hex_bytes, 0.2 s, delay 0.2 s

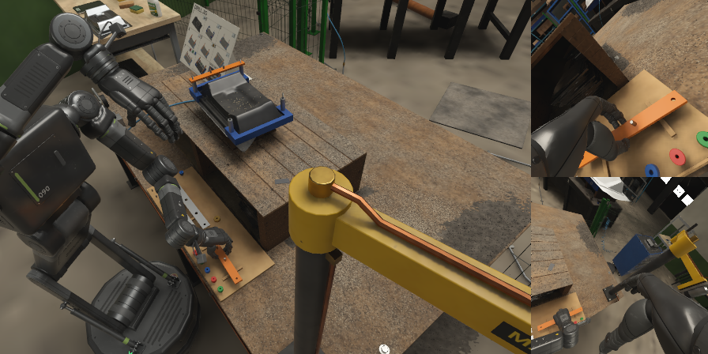R -271 452 594, -1 100 0, 94 1 -33, 96, tips 15 -12 123, 21 106 124, 4 106 125, -13 107 122, -28 104 102. L -216 1056 634, -1 100 0, -83 -1 -55, 23, tips 15 -27 124, 24 -64 125, 6 -65 125, -10 -41 57, -22 -41 52. Base. Camera 1090, -4 73 69, 100 5 0

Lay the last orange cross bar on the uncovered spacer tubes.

8008008008008008000008008008008008008008008008008008008008008008007E47725F08087E898FEAA8008008008008008008008008007F57EC7F1800800800800800800
